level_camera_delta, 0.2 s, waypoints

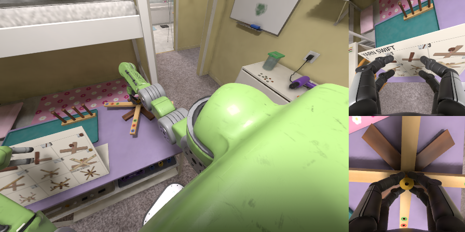R -267 616 616, 0 100 0, 99 0 11, 3, tips 18 -11 146, 18 9 147, -18 12 146, -18 -11 147. L -559 406 137, -44 82 37, 90 38 23, 56, tips 18 36 146, 18 -36 146, -18 -36 146, -18 36 146. Base. Head -50 52. Camera 701, 0 79 61, 100 0 0

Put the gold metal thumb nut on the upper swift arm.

R501500500500500500501t500499500i500501500m500501500r500499500 L500500500500500500501t500500500i500500500m500500500r500500500 B500500500
